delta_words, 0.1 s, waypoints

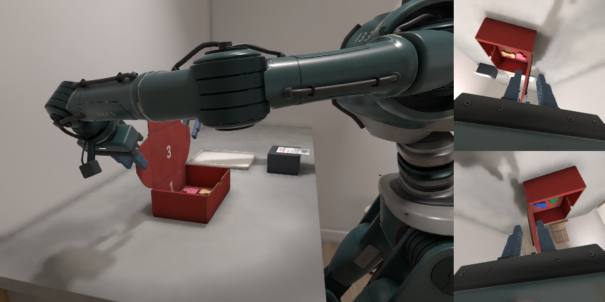R -122 204 945, -15 71 -69, 96 -5 -26, 28. L -205 204 637, 25 70 66, -95 5 31, 28. Base. Camera 362, 0 27 96, 100 0 0

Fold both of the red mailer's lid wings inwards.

R left 3 down 15 near 15 tipaway 0 close 5 L right 5 down 13 away 12 tipaway 0 close 5 B500500500
